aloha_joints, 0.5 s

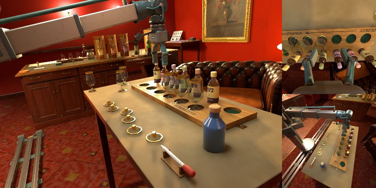R joints 57 99 204 197 1 -99 -3, 521 -707 178, 1 0 -100, 80 60 1, 69. Torso joints 575. Base. Camera -310 -791 309, 93 21 -31, 19 -98 -9
[0.986, 1.734, 0.204, 0.197, 0.013, -1.731, -0.055, 0.72, 0.575, 0.000, 0.000, 0.000]

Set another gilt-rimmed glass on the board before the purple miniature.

[0.843, 1.747, 0.181, 0.174, 0.014, -1.743, 0.087, 0.72, 0.575, 0.000, 0.000, 0.000]
